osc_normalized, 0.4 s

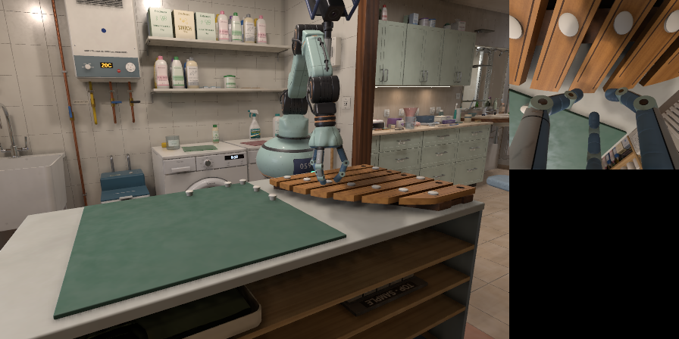R 547 -267 82, 8 0 -100, 100 0 8, 39, tips 0 -27 147, 24 14 147, -24 14 147. Base. Camera 1191 -820 294, -88 43 -21, 45 89 -3

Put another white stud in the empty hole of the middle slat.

[-0.376, -0.441, 0.002, 0.000, 0.024, 0.001, 0.45, 0.000, 0.000, 0.000, 0.000, 0.000, 0.000, 0.000, 0.000, 0.000, 0.000, 0.000, 0.000]
